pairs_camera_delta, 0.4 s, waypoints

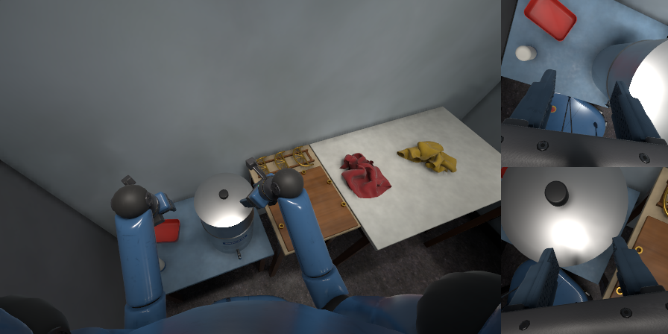R 3 91 751, -38 23 90, 60 -68 43, 60. L -276 141 720, -7 29 95, 87 -45 21, 61. Base. Camera 1120, 0 -57 -82

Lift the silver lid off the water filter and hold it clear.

R: position x=-54 y=-2 z=+1 rotation rx=+1.2 ry=-3.4 rz=+3.8 | L: position x=-30 y=+34 z=-18 rotation rx=+1.7 ry=-0.8 rz=+1.6 grip=-3 | base forward=+0 left=+0 turn_left=+0.0
